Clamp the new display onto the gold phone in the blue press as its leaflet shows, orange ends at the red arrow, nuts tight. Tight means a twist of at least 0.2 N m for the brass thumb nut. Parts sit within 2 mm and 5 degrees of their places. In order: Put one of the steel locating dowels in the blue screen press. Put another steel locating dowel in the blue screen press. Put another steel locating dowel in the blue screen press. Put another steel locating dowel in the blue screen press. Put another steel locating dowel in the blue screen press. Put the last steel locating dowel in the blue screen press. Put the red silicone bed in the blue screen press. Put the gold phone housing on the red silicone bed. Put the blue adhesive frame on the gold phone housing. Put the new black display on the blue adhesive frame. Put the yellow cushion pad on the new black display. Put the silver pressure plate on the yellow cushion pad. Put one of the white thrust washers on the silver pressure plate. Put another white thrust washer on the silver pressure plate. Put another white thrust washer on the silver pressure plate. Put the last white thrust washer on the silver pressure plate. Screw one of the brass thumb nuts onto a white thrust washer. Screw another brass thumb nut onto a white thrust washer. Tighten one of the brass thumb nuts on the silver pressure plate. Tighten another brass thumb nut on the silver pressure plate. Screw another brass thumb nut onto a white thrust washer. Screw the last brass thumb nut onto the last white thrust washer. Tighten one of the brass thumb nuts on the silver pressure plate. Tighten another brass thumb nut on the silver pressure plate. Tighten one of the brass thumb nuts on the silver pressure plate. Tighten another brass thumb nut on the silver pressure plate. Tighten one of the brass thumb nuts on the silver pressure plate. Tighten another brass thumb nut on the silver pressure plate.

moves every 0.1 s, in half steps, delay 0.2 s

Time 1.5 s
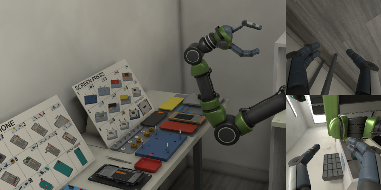C521 R594591607595493471507600498063t500459646i512540647m488540647e577690612 L507783502490598517516519403060t500539646i512462647m488462647e594722489

R402508527474500411500t500513500i500488500m500488500 L568540603481582496500t500488500i500512500m500512500
R396524529474500411500t500513500i500488500m500488500 L568538603481582498500t500487500i500512500m500512500
R402534527477500418500t500512500i500487500m500487500 L562534591483572500500t500490499
R418536523482500431500t500507500i500494500m500494500 L549526574486560502500t500492497i500506498m500506498
R444528515486500452500t500504500i500494500m500494500 L531518548492540501500t500496500i500504500m500504500
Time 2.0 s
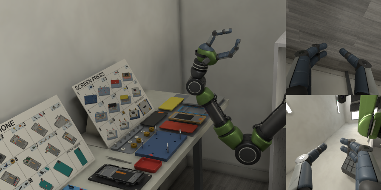C521 R572591613570431479566573480026t500478646i512522647m488522647e597709605 L521791524500600504458504410025t500521646i512479647m488479647e602723493

Rt500507498i500495499m500495499 L516508525t500495499i500504499m500504499
R490506500t500501500i500497500m500497500 L506502509t500488496i500509497m500509497
Ri500499500m500499500 Lt500498500i500502500m500502500
Rt500498500 Lt500494498i500505499m500505499
Lt500507503i500497502m500497502
